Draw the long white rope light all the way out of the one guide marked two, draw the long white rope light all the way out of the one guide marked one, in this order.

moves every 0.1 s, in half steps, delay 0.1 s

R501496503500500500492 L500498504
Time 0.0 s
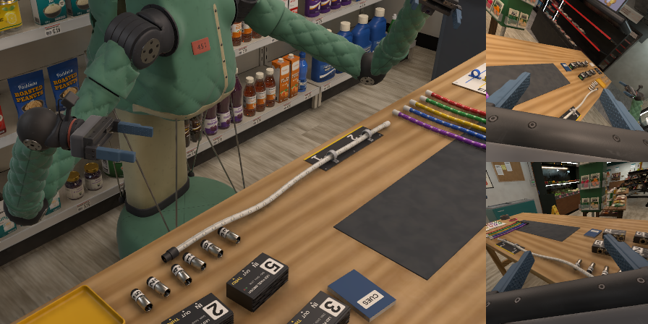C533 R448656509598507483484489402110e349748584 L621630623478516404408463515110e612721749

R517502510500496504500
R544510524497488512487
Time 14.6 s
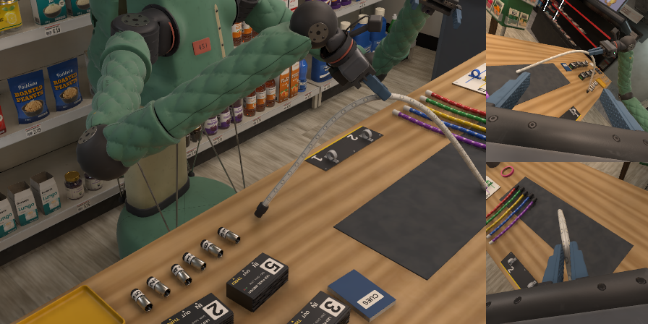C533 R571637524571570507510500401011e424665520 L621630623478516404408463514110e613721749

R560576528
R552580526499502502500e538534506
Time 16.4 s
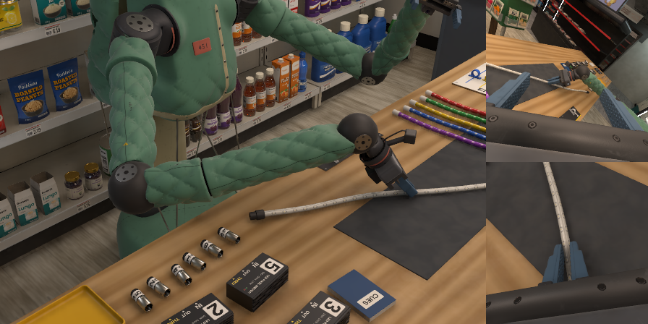C533 R596703534567574506509500400011e436691524 L621630623478516404408463514110e613721749

hold
hold
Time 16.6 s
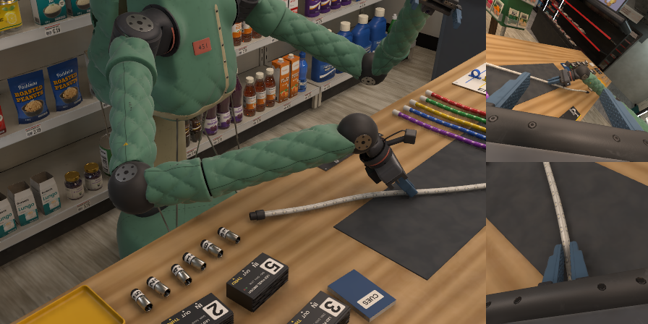C533 R596703534567574506509500400011e436691524 L621630623478516404408463514110e613721749

hold
R499496502500498500523
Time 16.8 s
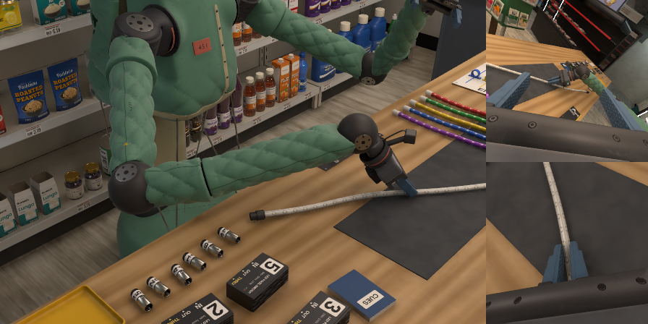C533 R596703534567574506509500400011e436691524 L621630623478516404408463514110e613721749

hold
R499496502500500500500
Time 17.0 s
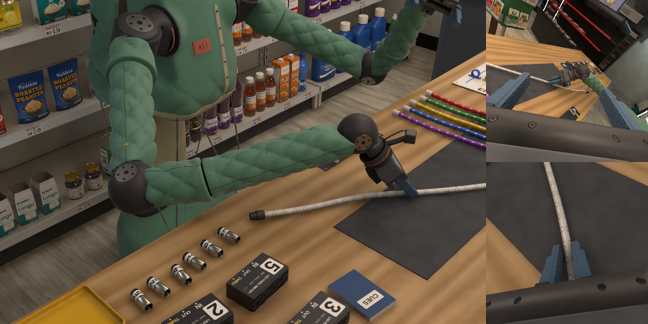C533 R596703534567574506510500400028e436691524 L621630623478516404408463514110e613721749

hold
R499486502500500500520
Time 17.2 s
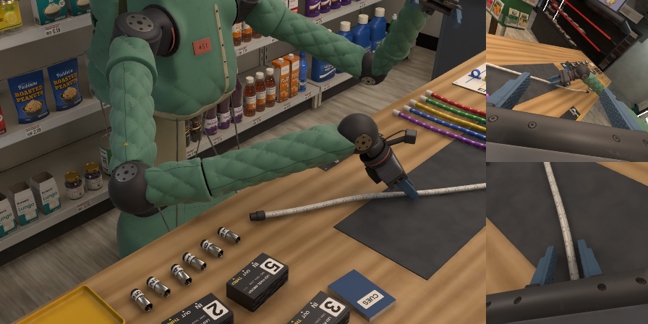C533 R596703534567574506510500400034e436691524 L621630623478516404408463514110e613721749

R495466501
R485442503500500500510
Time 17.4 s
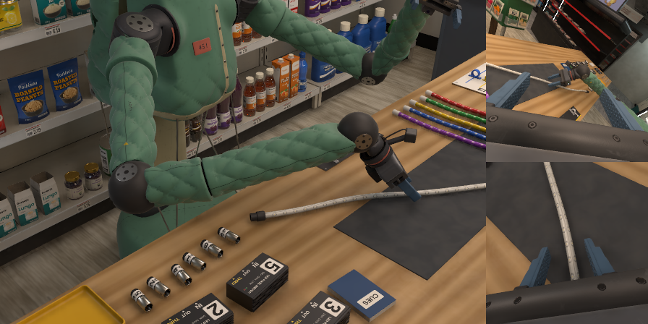C533 R596702534567574507510500400054e437691524 L621630623478516404408463514110e613721749

R469426505
R455418506500500500510
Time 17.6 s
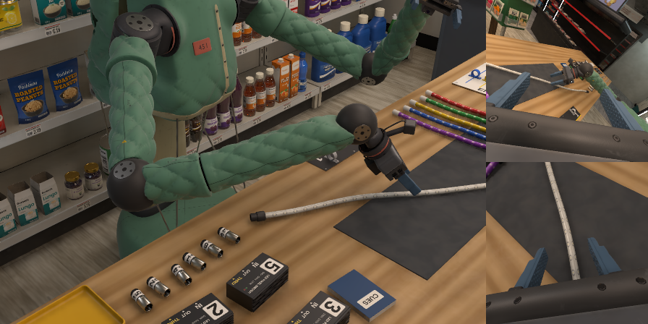C533 R594695534567574506510500400064e436689524 L621630623478516404408463515110e613721749

R443422506e467466490
R438430508500500500506
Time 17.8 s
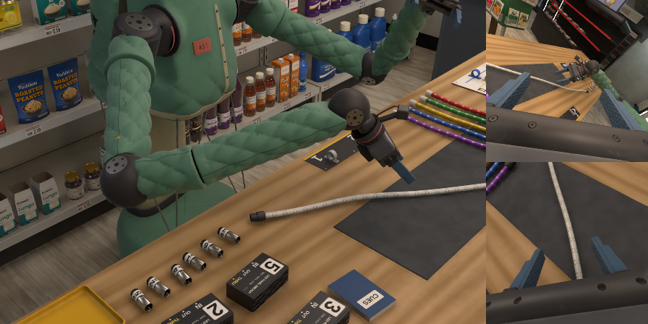C533 R588687535567574506509500400074e433685523 L621630623478516404408463515110e613721749

R431436506 L499498502
R434442506
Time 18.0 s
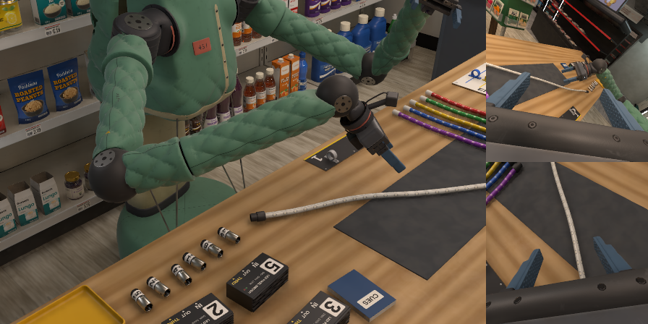C533 R582680535567574506509500400080e427681522 L621630624478516404408463514110e613721749

R444454504
R462472506
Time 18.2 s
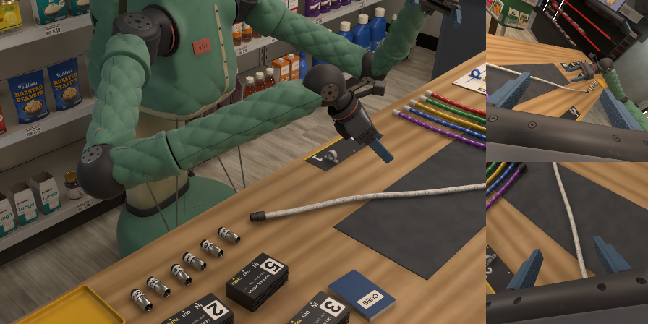C533 R575674536567574506509500400080e422678521 L621630623478516404408463514110e613721749

R484488504
hold
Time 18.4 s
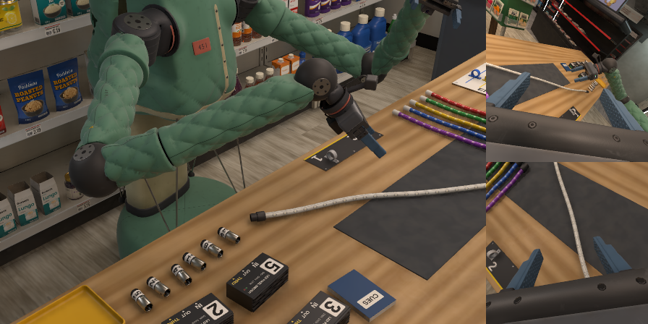C533 R571672536567574506509500400080e418677521 L621630623478516404408463514110e613721749

hold
L500496504
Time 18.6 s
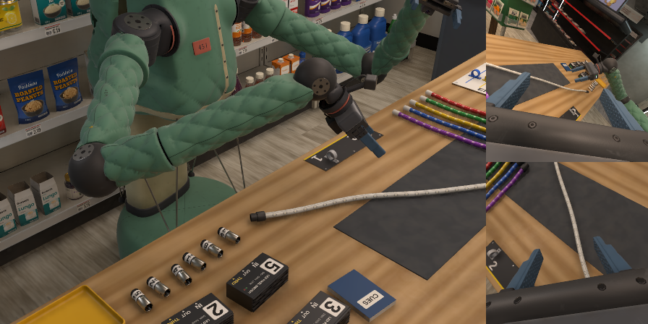C533 R571672536567574506509500400080e418677521 L621630623478516404408463514110e613721749

hold
hold
